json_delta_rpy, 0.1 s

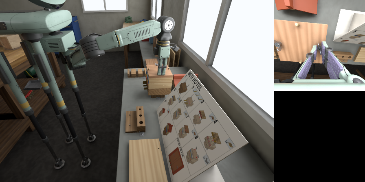R 769 -200 208, -1 0 -100, 7 -100 0, 13. Base. Camera 598 -927 568, 3 83 -56, 100 -5 -2

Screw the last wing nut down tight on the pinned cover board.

{"arm": {"position": {"x": 0.8, "y": -0.4, "z": 0.0}, "rotation": {"roll": 0.0, "pitch": -0.1, "yaw": -1.5}, "grip": 0.00}}
